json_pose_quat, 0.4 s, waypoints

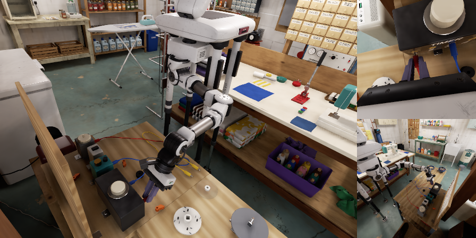R 832 334 58, 51 -9 -86, -17 -98 0, 13. Base. Camera 1139 639 710, -68 -46 -58, -61 79 9
{"arm": {"position": [0.832, 0.334, 0.058], "rotation": [0.021, 0.960, -0.085, 0.265], "gripper": 0.013}, "base": [0.000, 0.000, 0.000]}

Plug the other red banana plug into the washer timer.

{"arm": {"position": [0.843, 0.332, 0.058], "rotation": [0.020, 0.960, -0.084, 0.267], "gripper": 0.000}}
